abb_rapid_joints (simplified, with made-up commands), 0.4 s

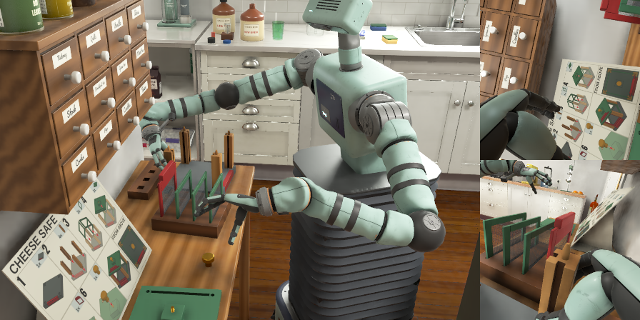R joints 71 32 -33 31 143 -111 -15, 591 -170 839, -50 33 -80, 43 90 11, 41, tips 13 12 105, 18 66 105, 4 65 105. L joints 9 61 4 122 48 -40 6, 543 351 939, 69 15 -71, -64 58 -50, 81, tips 13 10 103, 18 -89 104, 3 -90 105. Torso joints 194. Base. Camera 712 1263 1583, -22 -86 -45, -97 24 0
T_ROB_R: MoveAbsJ [71.0,32.3,-32.8,31.0,143.0,-111.4,-15.3], v10, fine, tool0;
T_ROB_R: g_MoveTo 41.0;
T_ROB_R: Set_thumb [13.1,12.1,104.6];
T_ROB_R: Set_index [18.1,65.9,105.4];
T_ROB_R: Set_middle [3.7,65.4,104.8];
T_ROB_L: MoveAbsJ [9.2,61.1,3.8,121.6,48.2,-40.3,6.1], v10, fine, tool0;
T_ROB_L: g_MoveTo 80.6;
T_ROB_L: Set_thumb [12.7,10.3,103.3];
T_ROB_L: Set_index [17.8,-89.0,104.3];
T_ROB_L: Set_middle [3.4,-89.5,105.3];
Set_torso [193.6];
Set_base [0.0,0.0,0.0];

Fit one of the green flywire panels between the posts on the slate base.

T_ROB_R: MoveAbsJ [68.4,40.9,-31.4,53.6,142.6,-105.8,0.7], v300, fine, tool0;
T_ROB_R: g_MoveTo 42.9;
T_ROB_R: Set_thumb [12.6,11.7,104.6];
T_ROB_R: Set_index [18.0,67.0,105.4];
T_ROB_R: Set_middle [3.7,66.5,104.7];
T_ROB_L: Set_thumb [12.7,10.2,103.3];
T_ROB_L: Set_middle [3.4,-89.4,105.3];
Set_base [0.2,-0.1,0.0];
